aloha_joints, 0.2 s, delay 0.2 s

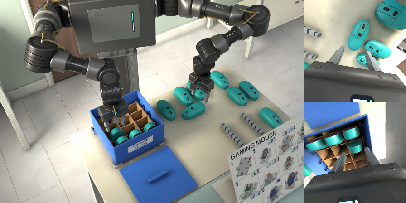R joints 105 6 -114 101 -67 11 -14, 486 -63 982, -1 -1 -100, 30 -95 1, 58. L joints 95 57 -117 139 -72 -15 -68, 335 344 917, 0 0 -100, -83 -55 0, 65. Torso joints 783. Base. Camera 1390 -48 2078, -67 11 -73, 18 98 -2
[1.664, 1.003, -2.045, 2.420, -1.259, -0.258, -1.192, 0.59, 1.830, 0.107, -1.983, 1.755, -1.164, 0.200, -0.250, 0.53, 0.783, 0.000, 0.000, 0.000]

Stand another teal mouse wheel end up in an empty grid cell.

[1.790, 1.287, -2.092, 2.424, -1.315, -0.208, -0.958, 0.59, 1.890, 0.141, -1.891, 1.791, -1.250, 0.262, 0.134, 0.62, 0.782, 0.000, 0.000, 0.000]
